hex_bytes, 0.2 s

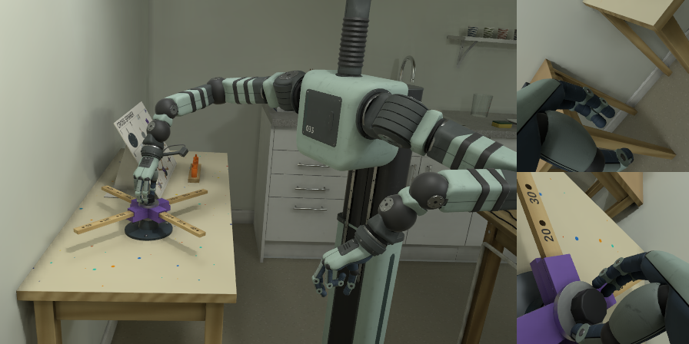R -286 513 1258, 0 100 0, -23 0 -97, 41, tips 12 12 104, 20 65 105, 5 66 105, -9 34 51. L 190 503 810, 2 100 0, 100 -2 4, 34, tips 12 -16 104, 20 -63 106, 5 -63 105, -8 -34 56. Base. Camera 620, 2 31 95, 100 -7 0

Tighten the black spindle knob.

7FC8048008007F83617F08008008008008008008008008008007F9817800800800800800800902800800800800800800800800800800800800800800800
